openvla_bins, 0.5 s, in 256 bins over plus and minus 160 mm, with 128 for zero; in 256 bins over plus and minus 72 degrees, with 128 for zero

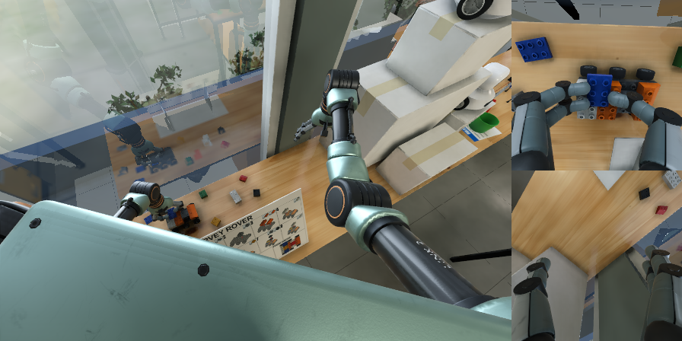R 221 -110 741, 0 49 87, -97 -21 12, 126, tips 0 -75 146, 12 74 147, -12 74 147. L -365 185 890, 0 48 88, 90 -39 21, 22, tips 0 23 128, 12 -16 130, -12 -16 130. Base. Camera 928, 0 -49 -87

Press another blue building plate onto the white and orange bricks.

128 128 128 128 128 128 255 128 128 128 128 128 128 128 128 128 113 120 111 128 131 133 90 128 133 129 128 119 128 128 119 128 128 128 128
